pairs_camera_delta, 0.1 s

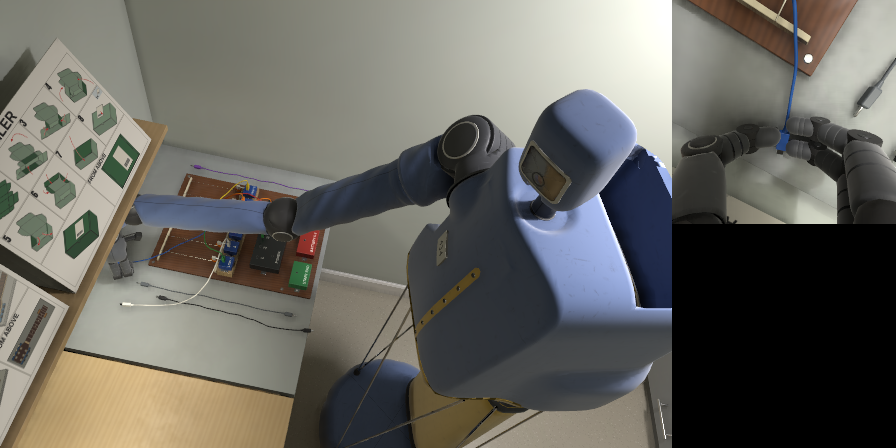R -668 124 1691, -9 48 87, 28 85 -44, 6, tips 0 -16 158, 15 12 160, -15 13 160. Base. Camera 1557, 12 -54 -83

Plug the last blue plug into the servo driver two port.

position x=+0 y=+0 z=-1 grip=-6 thumb thumb_x=+0 thumb_y=+3 thumb_z=-2 index index_x=+0 index_y=-2 index_z=-1 middle middle_x=+0 middle_y=-3 middle_z=-1 | base forward=+0 left=+0 turn_left=+0.0
